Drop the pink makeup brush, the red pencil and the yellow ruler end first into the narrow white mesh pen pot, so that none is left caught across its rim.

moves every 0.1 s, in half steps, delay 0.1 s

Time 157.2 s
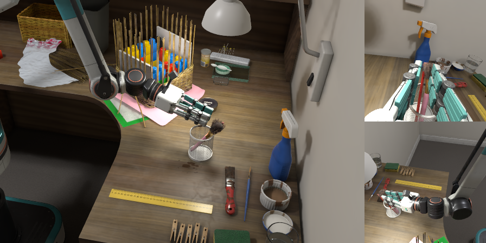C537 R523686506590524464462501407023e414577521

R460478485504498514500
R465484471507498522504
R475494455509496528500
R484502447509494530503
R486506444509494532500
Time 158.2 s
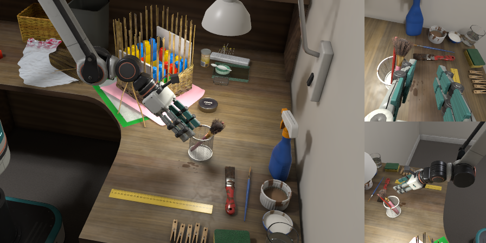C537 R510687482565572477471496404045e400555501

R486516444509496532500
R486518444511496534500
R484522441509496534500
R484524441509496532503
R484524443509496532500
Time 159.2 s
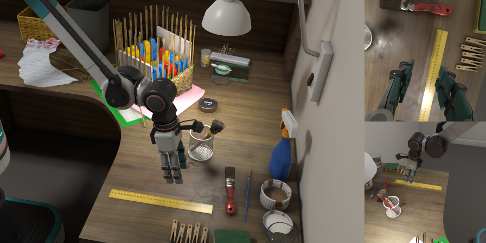C537 R503701452513599497481499402052e408570480

R491542470503498518500
R493540480504500512500
R496532492
R498522500
R498508502
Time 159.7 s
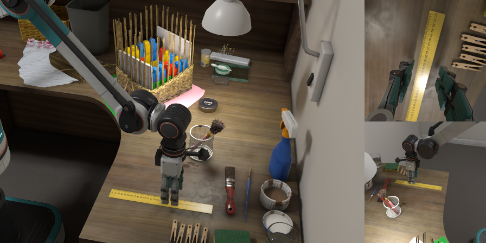C537 R501713446500600501483501401052e412581476

hold
R498498500
hold
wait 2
R500496502
R500496504
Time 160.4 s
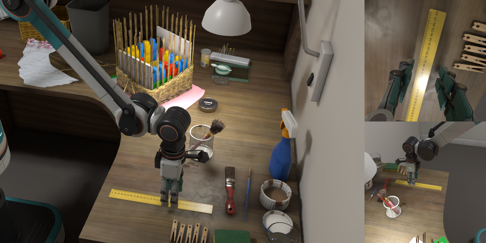C537 R501714446500600500483500402052e412581476

hold
hold
hold
R498504500
R498512500
R498520500
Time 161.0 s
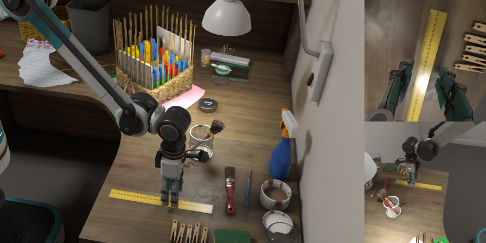C537 R501715446500600500483500402052e413582476

R498526502
R498522502
R498514500
R498506500
hold
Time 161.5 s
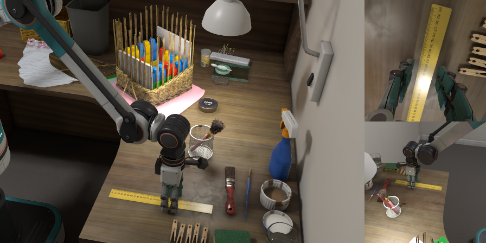C537 R501721446500600500483500402052e415586476

R498498500500500500478
hold
hold
hold
hold
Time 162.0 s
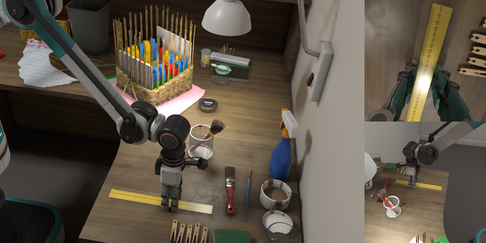C537 R501720446500600500483500401034e415586476

R498500502500500500500
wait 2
R500488502
R500472504500498496500
R502452510502496492500
R503436516504492486500
R507424522507488480500
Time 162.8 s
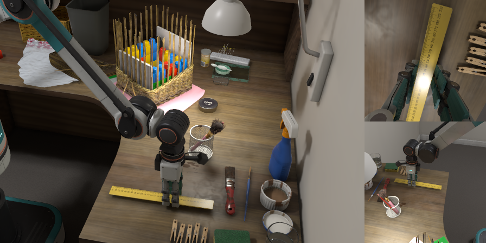C537 R502713448504600501485502401034e411578477

R511416530509486474500
R513416534511486470500
R513418536511484470500
R513424534511484470500
R513426534511484468500
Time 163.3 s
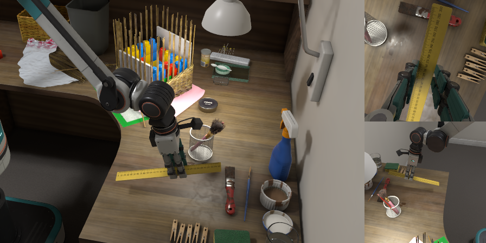C537 R505691457528595512501512401034e400560480

R513430536511484468500
R513434536511484468500
R513438534511484468500
R511440534511484468500
R511444536511484470500
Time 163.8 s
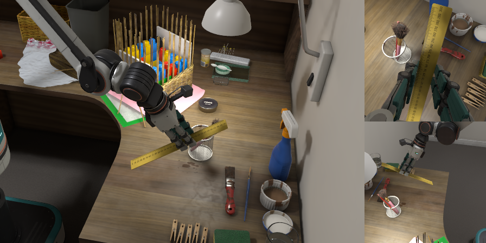C537 R510673467551582527521518404034e391550482

R513448538511484470500
R515452536511484468500
R513456536511482468500
R511460536511482468500
R511462536511484468500
